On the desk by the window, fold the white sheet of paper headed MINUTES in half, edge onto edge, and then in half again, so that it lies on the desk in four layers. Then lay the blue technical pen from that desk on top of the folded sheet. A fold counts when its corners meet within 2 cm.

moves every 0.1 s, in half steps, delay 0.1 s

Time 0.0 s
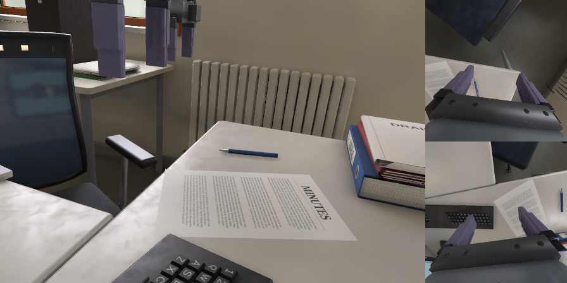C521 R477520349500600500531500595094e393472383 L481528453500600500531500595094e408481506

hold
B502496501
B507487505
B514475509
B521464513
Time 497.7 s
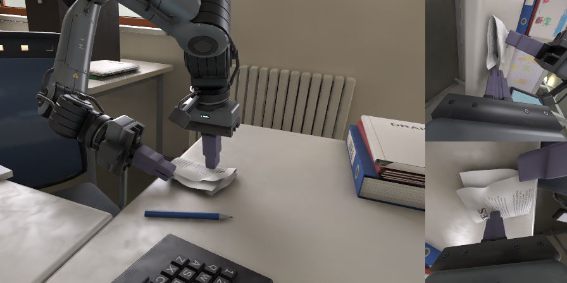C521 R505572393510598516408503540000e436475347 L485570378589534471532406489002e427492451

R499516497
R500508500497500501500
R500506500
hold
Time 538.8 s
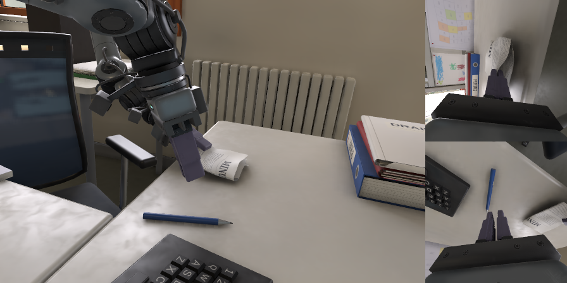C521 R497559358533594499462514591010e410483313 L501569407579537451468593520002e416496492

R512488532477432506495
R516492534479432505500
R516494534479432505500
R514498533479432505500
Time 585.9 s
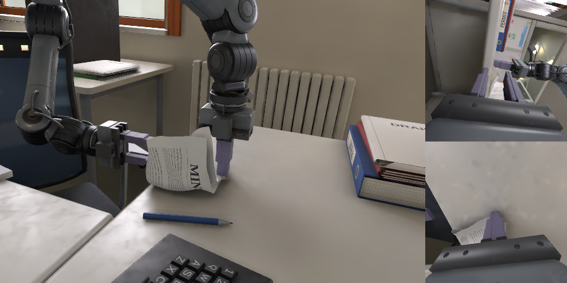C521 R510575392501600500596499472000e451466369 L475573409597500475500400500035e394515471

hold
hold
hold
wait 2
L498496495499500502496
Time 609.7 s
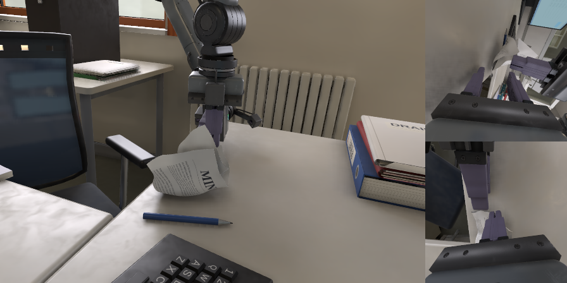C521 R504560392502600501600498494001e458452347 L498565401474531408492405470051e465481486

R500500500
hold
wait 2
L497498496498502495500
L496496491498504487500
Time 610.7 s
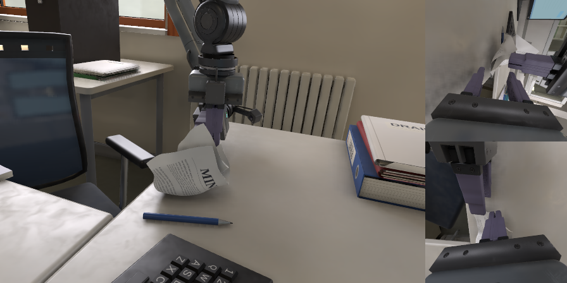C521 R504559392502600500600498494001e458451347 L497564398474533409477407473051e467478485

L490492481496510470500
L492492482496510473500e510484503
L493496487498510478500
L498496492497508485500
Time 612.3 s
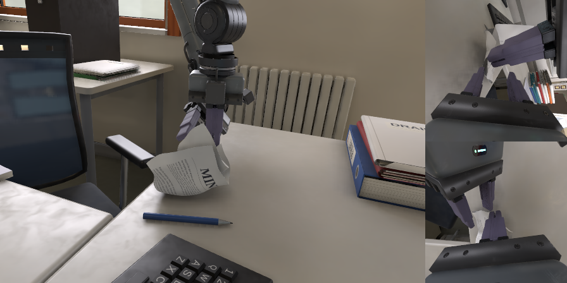C521 R504559392502600501600498494001e458451347 L493563392474537411434426488051e470473484

L495502484
L496502486501498503500
L497500489502498505500
L498500492
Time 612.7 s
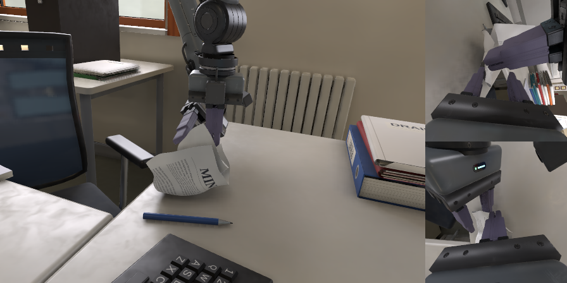C521 R504559392502600500600498494001e458451347 L492564389475537411435425487051e470474483

hold
hold
hold
L499502497501498503500
L499502493
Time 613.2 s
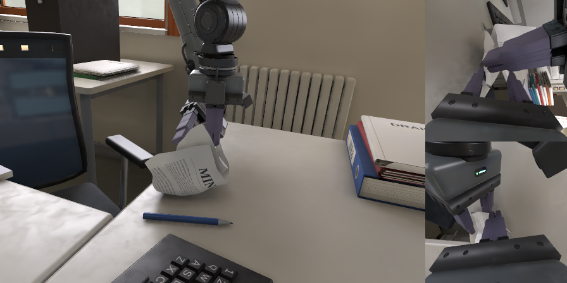C521 R504559392502600500600498494001e458451347 L492564388474537411436424486051e470474482

L499504490502498505500
L499504488502496508500
L499504490503494511500
L499504490503494515500
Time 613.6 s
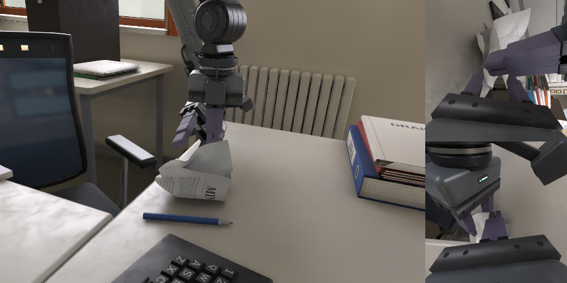C521 R504559392502600500600498494001e458451347 L492564386475537411441421484051e470475481

L499504490504494518500
L500504491505494516500
L502504492505492516500
L501504494505492516500
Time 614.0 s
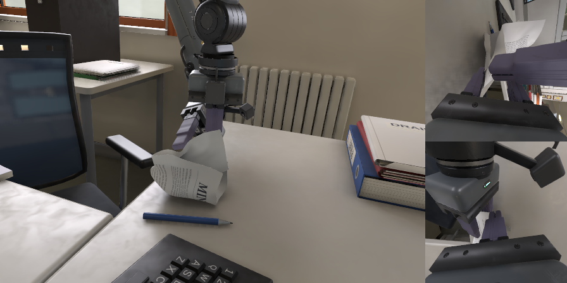C521 R504559392502600500600498494001e458451347 L492565384474537411452415479051e469477479

L500502496504494514500
L500500496502496508500
hold
hold
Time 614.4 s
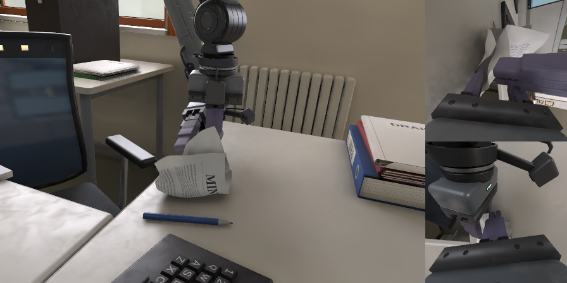C521 R504559392502600500600498494001e458451347 L492566383475537411461412475051e468478479

hold
hold
hold
L500500500501500503500
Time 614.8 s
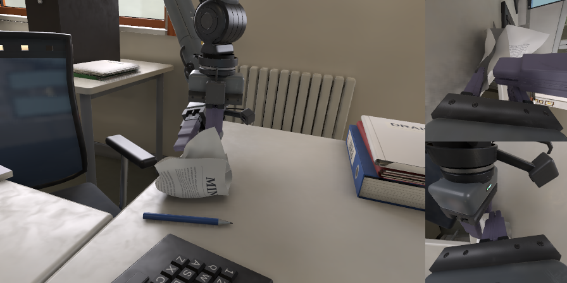C521 R504559392502600501600498494001e458451347 L492566383475537410460412475051e468478479

R501498498 L498502499501498507500
L495502497501496510500
R503498499 L490500497501496510500
R503496499 L491500500501496512500
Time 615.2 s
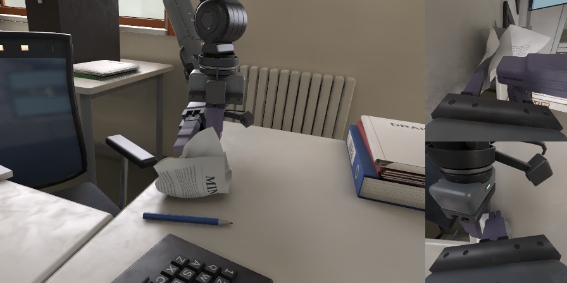C521 R504559391502600501600498494001e458451347 L491566382475536410466410473051e468478479

R504496497 L491500500502496513500
R504496497 L489500499502496513500
R504498497 L489500499501496512500
R503498499 L490502501501496510500
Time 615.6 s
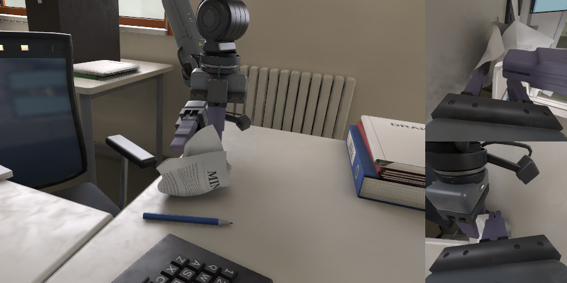C521 R505558391502600500600498494001e458451347 L489566382474535410475408471051e467479480

R503498499 L489502503501496510500
R503496499 L492502502501496507500
R503498499 L493502501500498504500
L496502500501500503500
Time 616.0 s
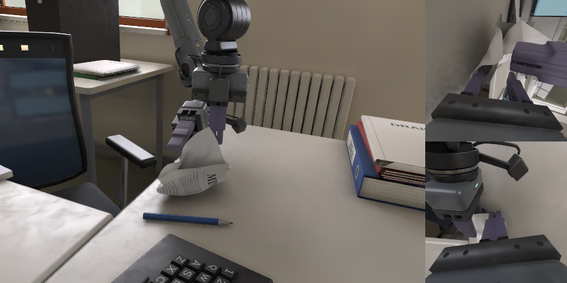C521 R505558391502600501600498494001e458451347 L487566383475534409482406470051e467480482

hold
hold
hold
hold
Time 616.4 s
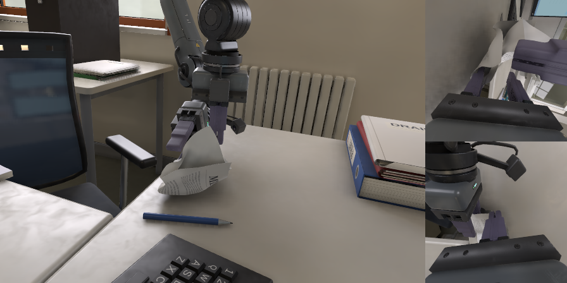C521 R505558391502600501600498494001e458451347 L487566383474534409482406470051e466480482

hold
R501498498
R504496497
R506496497
R506496497
R506496497
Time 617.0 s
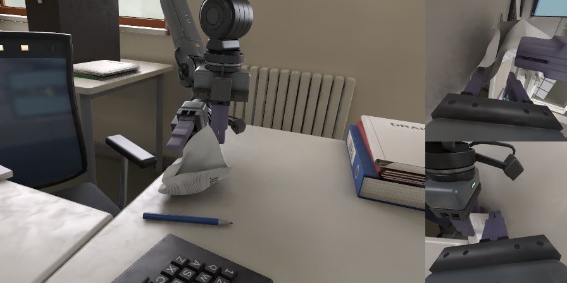C521 R506557390502600501600498494001e458450347 L487566383474534409482406470051e466480482

R507494495 L498500499
R507494495
hold
hold
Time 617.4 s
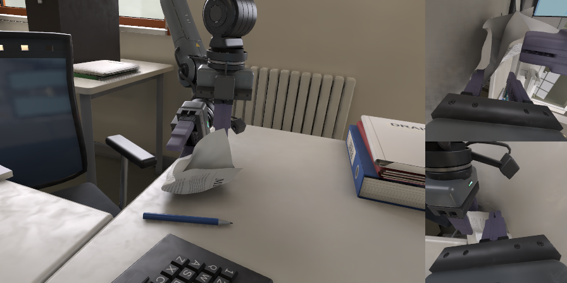C521 R507556389502600501600499494001e458450347 L487566383475534409482406470051e466480482

hold
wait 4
R500502500
R497504501 L500500500
R495506504 L502500501499502497500
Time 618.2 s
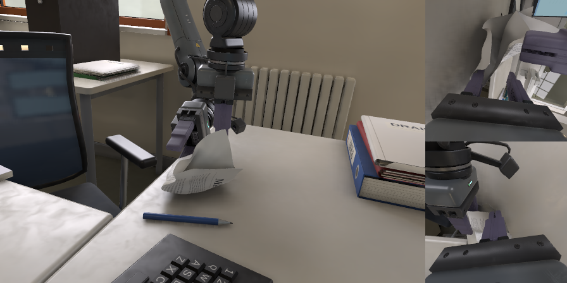C521 R507557389502600501600498494001e458450347 L487566383475534409482406470051e466480482

R493510505 L506500501500502496500
R491512504 L506500501501502494500
R491510504 L507498499
R494508503 L504498500499500497500
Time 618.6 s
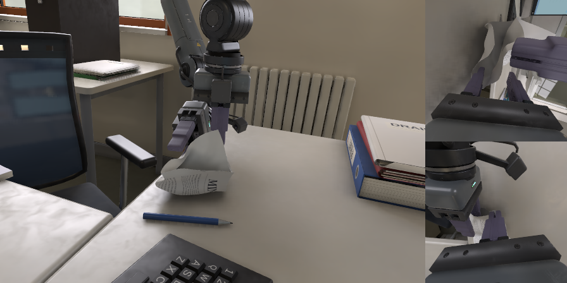C521 R506558390502600501600498494001e458451347 L488566383474535410479407470051e467479481

R495506502 L503500499501500498500
R497504501
hold
hold
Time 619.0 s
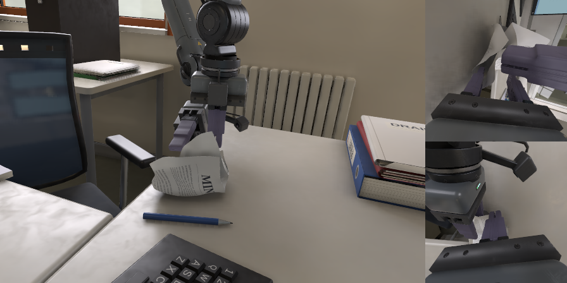C521 R505560391502600501600498494001e458452347 L488566383475536410478407470051e467479481

hold
hold
hold
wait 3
L502496505499502497500
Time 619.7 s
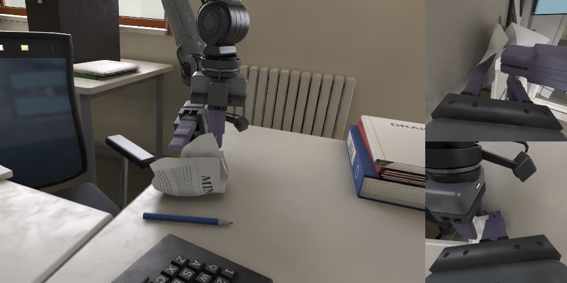C521 R505560391502600501600498494001e458452347 L488566383475536410478407470051e467479481

L503494511498502495500
R500500500 L507494517498502492500
L507494520498504492500
L508492523498504495500
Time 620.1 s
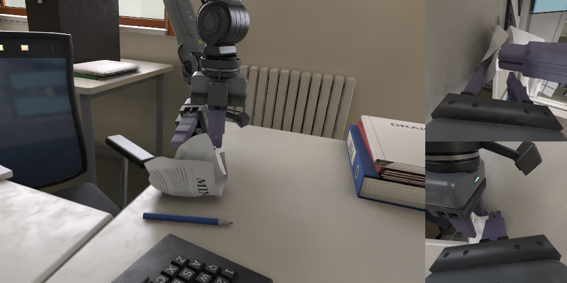C521 R505560391502600501600498494001e458452347 L489565385475536410473408471051e468478483

L510490524
L511492526499500502500
L511494526498498504500
L511496526499498506500
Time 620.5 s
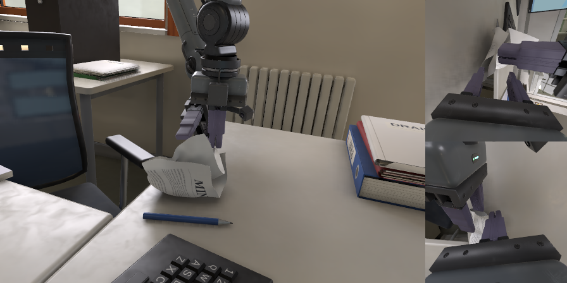C521 R505560390502600501600498494001e458452347 L491563391474535410472408472051e468476486

L512496525498498508500
L512498525500496509500
L512502525501496512500
L513502523500494516500
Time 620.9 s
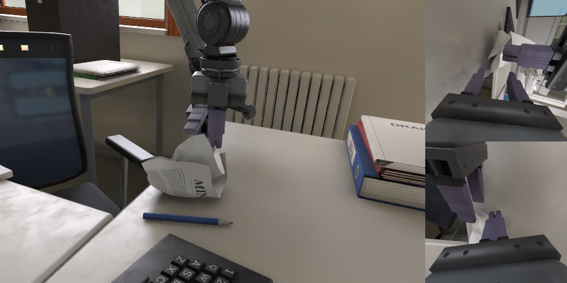C521 R505560390502600501600498494001e458452347 L494562396474533409479406472051e468476489

L513502518502494517500
L510504515501496514500
L509504509501498510500
L503502504500498504500
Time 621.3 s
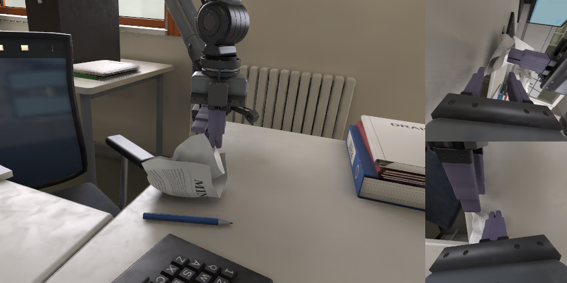C521 R505560390502600501600498494001e458452347 L496563401474531409490405471051e466478490

hold
hold
hold
R500496500
R500492500
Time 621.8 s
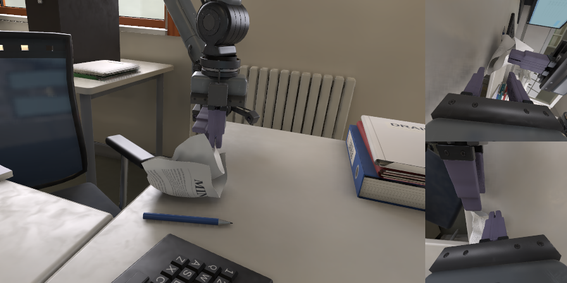C521 R505560390502600501600498494001e458452347 L497563401474530408492405471051e466479490

R500486500
R501482503
R501480503
R501480503
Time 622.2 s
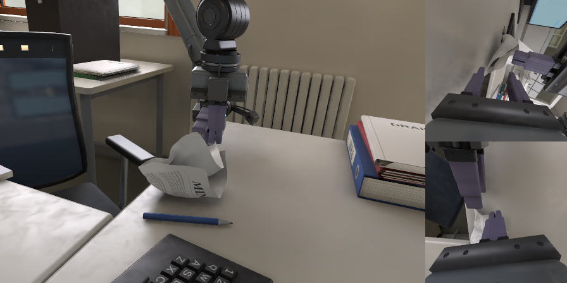C521 R505557391502600500600498494001e458450346 L497563401474530408492405471051e466479490

R502486501
R500492500
R500494500
R500498500
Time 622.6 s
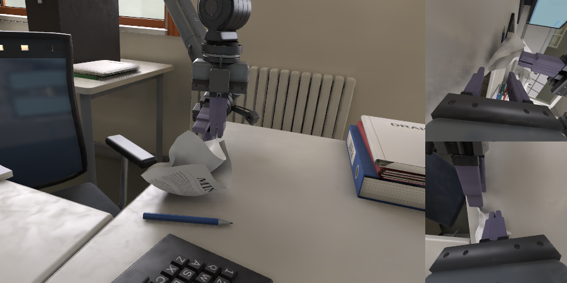C521 R505554391502600501600498494001e458448345 L497563401474530408491405471051e466479490

R500500500
hold
hold
hold
R502496501
